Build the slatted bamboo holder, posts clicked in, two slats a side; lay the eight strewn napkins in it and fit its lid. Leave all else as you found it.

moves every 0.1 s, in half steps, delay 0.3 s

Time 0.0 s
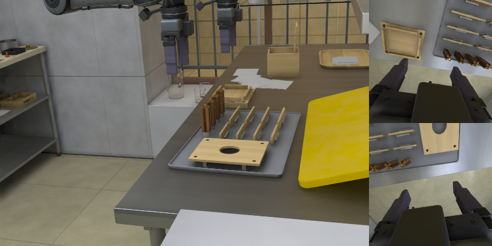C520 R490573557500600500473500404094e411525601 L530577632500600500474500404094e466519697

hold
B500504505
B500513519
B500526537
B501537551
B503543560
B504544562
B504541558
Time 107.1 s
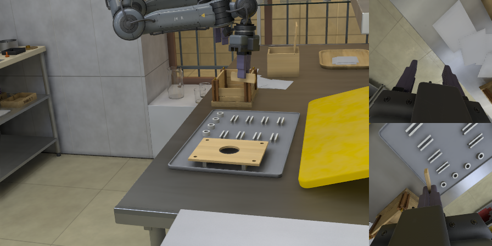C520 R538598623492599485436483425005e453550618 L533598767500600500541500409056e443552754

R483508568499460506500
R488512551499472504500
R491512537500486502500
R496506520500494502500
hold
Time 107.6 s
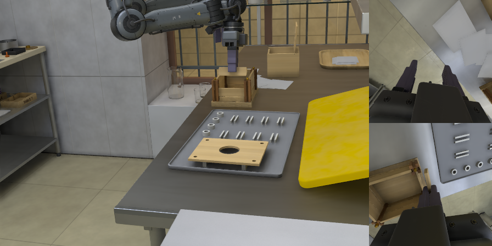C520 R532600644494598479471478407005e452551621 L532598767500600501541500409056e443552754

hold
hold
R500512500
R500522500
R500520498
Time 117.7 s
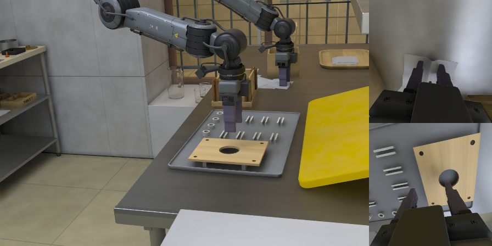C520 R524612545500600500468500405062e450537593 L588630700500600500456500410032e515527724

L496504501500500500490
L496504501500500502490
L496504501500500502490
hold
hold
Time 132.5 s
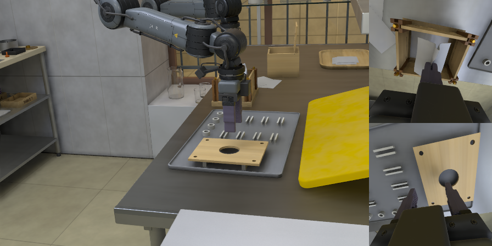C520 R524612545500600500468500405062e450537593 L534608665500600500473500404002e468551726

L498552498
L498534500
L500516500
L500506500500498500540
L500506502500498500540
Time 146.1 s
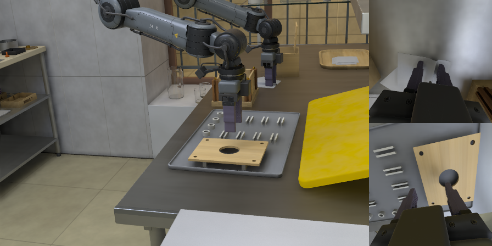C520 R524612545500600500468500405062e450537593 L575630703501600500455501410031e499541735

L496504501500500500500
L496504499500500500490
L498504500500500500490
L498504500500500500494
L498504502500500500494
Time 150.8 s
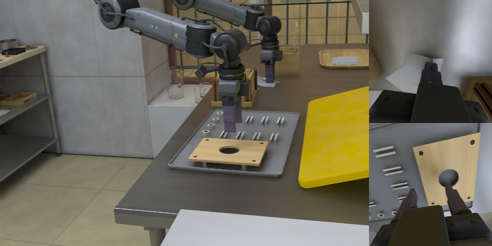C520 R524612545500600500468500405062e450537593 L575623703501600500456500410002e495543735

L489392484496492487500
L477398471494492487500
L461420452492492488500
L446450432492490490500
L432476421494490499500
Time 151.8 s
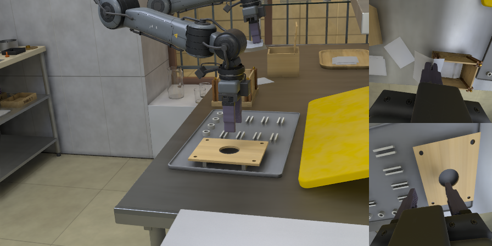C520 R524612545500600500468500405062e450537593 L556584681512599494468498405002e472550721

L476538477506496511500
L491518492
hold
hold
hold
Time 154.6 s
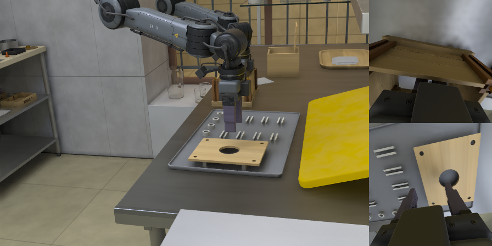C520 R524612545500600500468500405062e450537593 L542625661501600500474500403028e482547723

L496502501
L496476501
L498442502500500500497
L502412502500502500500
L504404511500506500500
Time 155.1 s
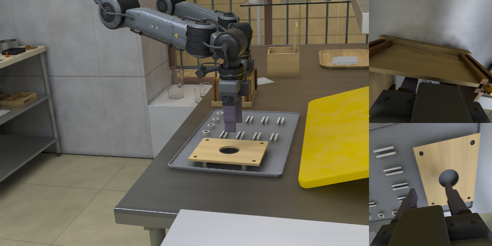C520 R524612545500600500468500405062e450537593 L542624660500600500474500403045e481548723

L515424540502516500500
L526454574502528500500
L533478590502540500500
L531494590502546500500
L533500590500548500500
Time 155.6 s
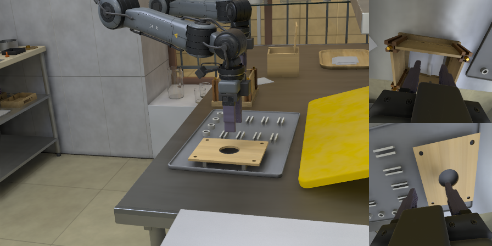C520 R524612545500600500468500405062e450537593 L544604666500600500465500406041e474549722

L536502599500550500500
L537506601500550500500
L536514599502550500500
L535524594502544500500
L533530590500538500500
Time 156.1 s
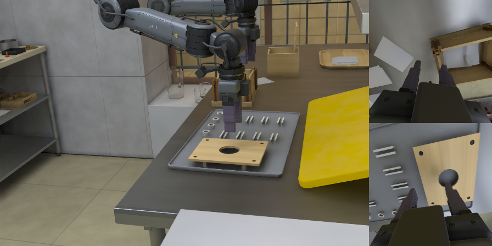C520 R524612545500600500468500405062e450537593 L553602692500600500428500430041e474550725

L528530575500532500500
L520524555500524500500
L511514529500514500500
hold
L500500500
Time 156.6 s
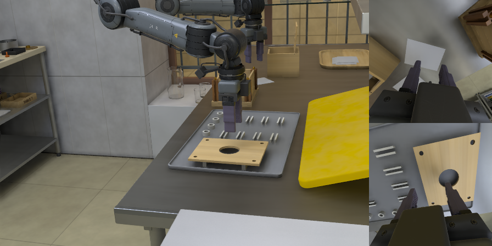C520 R524612545500600500468500405062e450537593 L562609716500600500408500461041e481549735

hold
L500504500
L500528500e512496531
L500554500e519492551
L501566504e519492551
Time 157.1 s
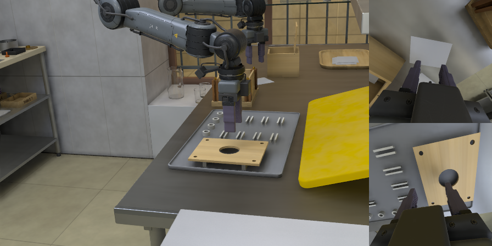C520 R524612545500600500468500405062e450537593 L562610718500600500406500465041e482549736

L500566502500502500500
L500550500
L502534500
L500526500
L500520500500500498460
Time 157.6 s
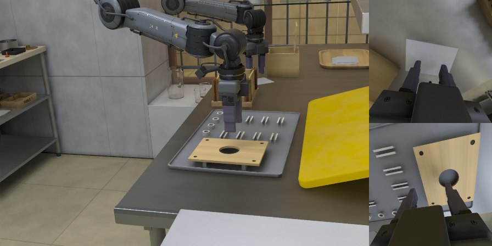C520 R524612545500600500468500405062e450537593 L562625718499600500406500466041e487547747

L500512500500500500460
L498504500500500500490
L496504499500500500490
L496504501500500500490
L498504502500500500495
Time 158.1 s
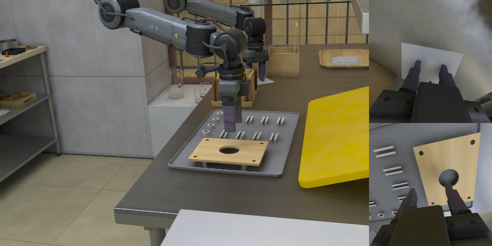C520 R524612545500600500468500405062e450537593 L563630718500600500406500466031e488546748

hold
L496504499500500502493
L496504499500500502495
hold
hold
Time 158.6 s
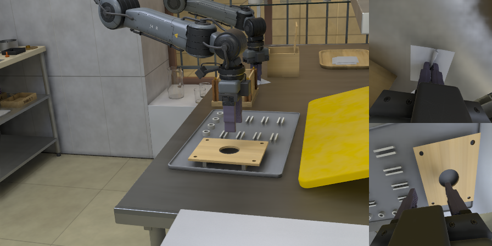C520 R524612545500600500468500405062e450537593 L563630718501600500406501466002e488546748

hold
L496500499
L496472499
L498440498
L501416496500492498500
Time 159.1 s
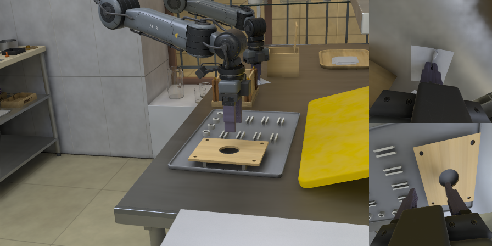C520 R524612545500600500468500405062e450537593 L563630718500600500406500466002e488546748

L500404492500482498500
L496398487499474494500
L494398480496470489500
L483408464494466487500
L473426442494462489500
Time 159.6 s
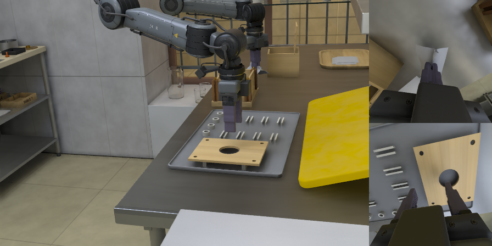C520 R524612545500600500468500405062e450537593 L563610717502600499409502458002e481549735

L464454422491458492500
L459480408490456498500
L456494404491458502500
L454498403491464504500
L451502405495466507500
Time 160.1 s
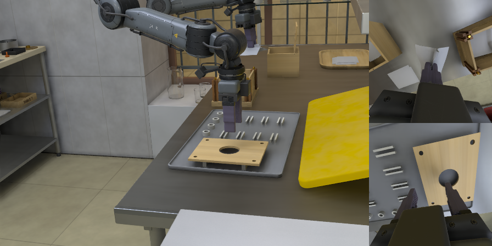C520 R524612545500600500468500405062e450537593 L556591702513599496430506429002e468551723

L453504407498466512500
L459506419502466513500
L465508430504468513500
L468518445506476511500
L476526457504484509500
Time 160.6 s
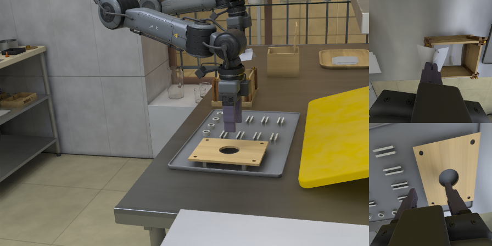C520 R524612545500600500468500405062e450537593 L543591676507600496458499409002e466551721

L488518477
hold
L500502500500500500500
hold
L500500500
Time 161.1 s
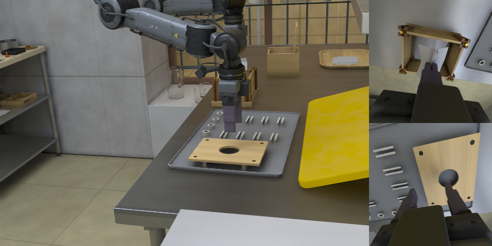C520 R524612545500600500468500405062e450537593 L537596665500600500474500404002e469550719

hold
hold
L500532500
L500566500
L500588502
L500594500
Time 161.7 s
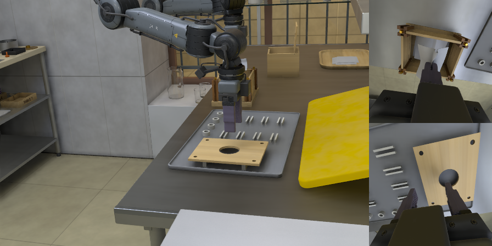C520 R524612545500600500468500405062e450537593 L537597665500600500474500404002e470550720

L500586502
L500566502
L500546500
L500532500
L500518500
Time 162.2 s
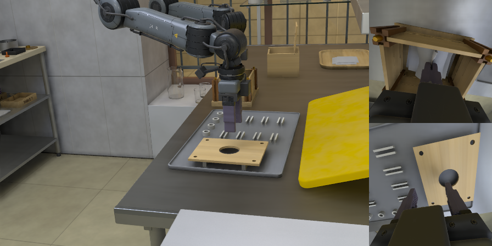C520 R524612545500600500468500405062e450537593 L537620665500600501474501404002e477550727

L500508500500500500540
L498508500500498500540
L498506502500498500540
L498506502500500500540
L498506502500500502530
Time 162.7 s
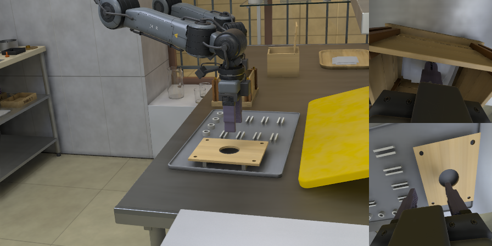C520 R524612545500600500468500405062e450537593 L537625665500600500474500404002e478549728

hold
L496506499500500500500
hold
hold
L496508499
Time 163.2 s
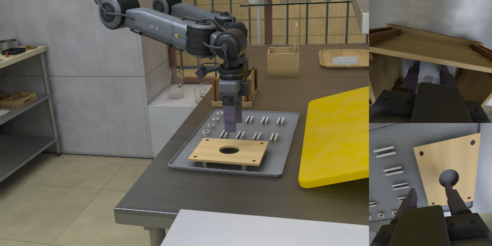C520 R524612545500600500468500405062e450537593 L538625665500600500474500403045e478549727

Le510498502
hold
hold
hold
L496502499
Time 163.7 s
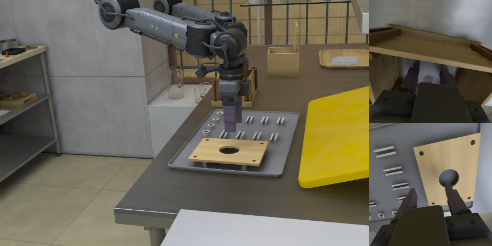C520 R524612545500600500468500405062e450537593 L538625665500600500474500403045e479549728

L496474499
L496438499500502500513
L500410502
L503404515
L510432553
L517468591502498500500
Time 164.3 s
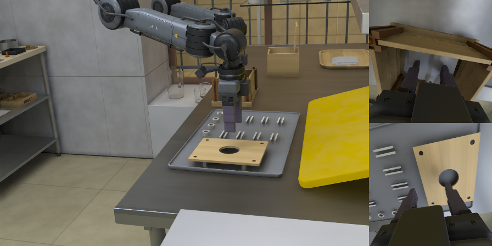C520 R524612545500600500468500405062e450537593 L537616665500600500473500404045e474550726

L519488610
L521496610
L522500608
L522500608500498500500
L520500608
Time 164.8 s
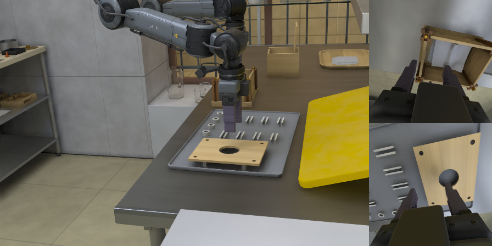C520 R524612545500600500468500405062e450537593 L541603685500600500474500403058e464552727

L522500608500500498500
L522500608500500498500
L522500608
L520504608502498500500e523498507
L520508608e530498514
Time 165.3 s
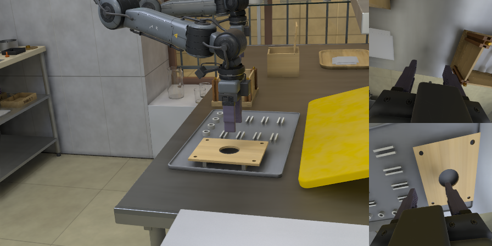C520 R524612545500600500468500405062e450537593 L547603715501600499475500403058e461552729

L520518604502498502500e529498530
L519526600
L514528582
L511524559
L506514532
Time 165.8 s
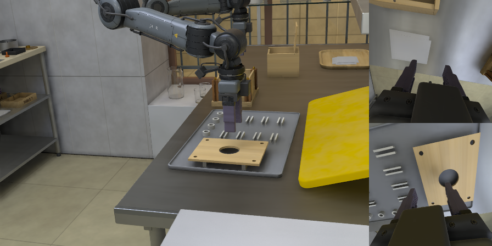C520 R524612545500600500468500405062e450537593 L552606744500600500476500403058e469552734

hold
hold
hold
L502528500
L502556500
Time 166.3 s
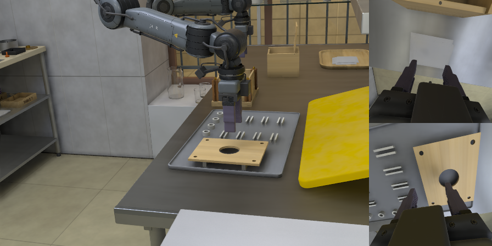C520 R524612545500600500468500405062e450537593 L554610755500600500476500403058e471552739

L500568502
L500566500
L502550498
L500534500
L500524500
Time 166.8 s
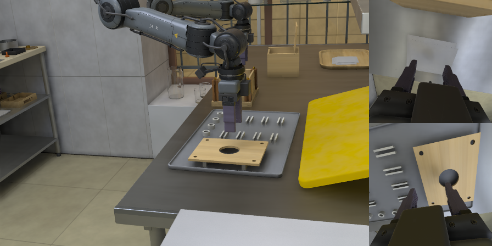C520 R524612545500600500468500405062e450537593 L554622755499600500476500403058e471551750

L500520500
L502512500
hold
L496506497500500500490
L496506497500500500490
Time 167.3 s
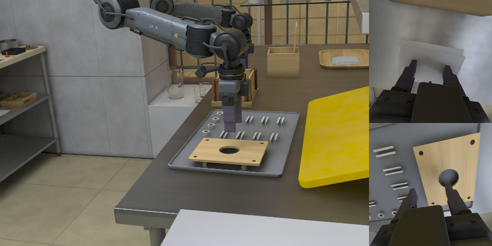C520 R524612545500600500468500405062e450536593 L555630755500600500476500403058e472550753

L496506499500500500490
hold
L496506497500500500490
L496506497500500500490
L494506499500500502490
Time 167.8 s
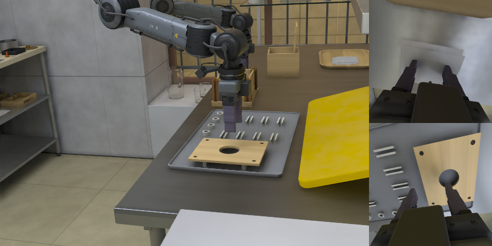C520 R524612545500600500468500405062e450537593 L555630755500600500476500403048e471550753

L494506499500500502490
L496506499500500500490
L496506499500500500490
L496506499500500502490
L496506497500500502490
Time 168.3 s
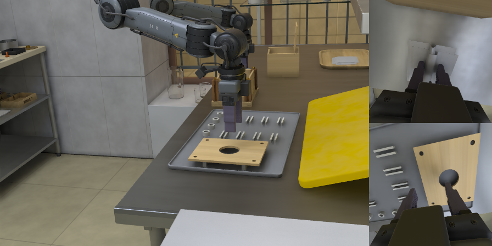C520 R524612545500600500468500405062e450537593 L555630755500600500476500403022e471550753

L494506497500500500494
hold
hold
hold
hold
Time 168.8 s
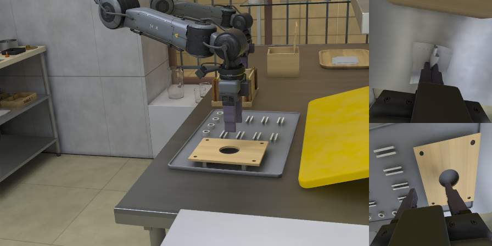C520 R524612545500600500468500405062e450537593 L555630755501600500476500403005e471550753

L496506499500502502490
hold
hold
L496490497
L496460497
L498430489
